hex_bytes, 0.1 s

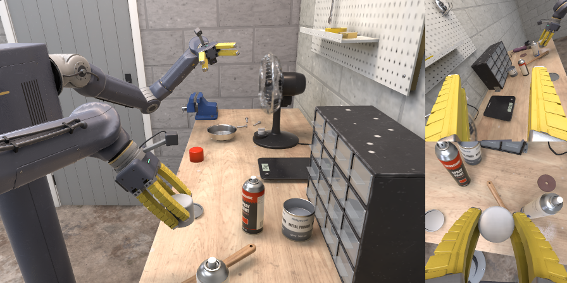R -77 380 539, 62 79 2, 2 0 -100, 54. L 26 151 1166, 36 7 -93, -88 36 -32, 110. Camera 553, -1 39 92, 100 3 0

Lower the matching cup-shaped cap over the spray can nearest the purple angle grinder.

8479267E57CD80A837A6A800800800800800800002
